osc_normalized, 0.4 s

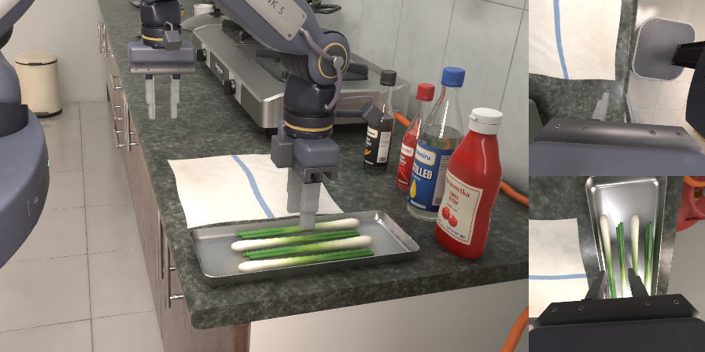R 541 -185 48, 0 0 -100, 8 -100 0, 40. L 371 134 94, 0 0 -100, -100 -5 0, 28. Base. Camera 316 -857 425, 22 88 -42, 97 -22 5

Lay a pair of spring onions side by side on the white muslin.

[-0.002, 0.000, -0.145, 0.000, 0.000, 0.000, 0.35, 0.000, 0.000, 0.000, 0.000, 0.000, 0.000, 0.50, 0.000, 0.000, 0.000]
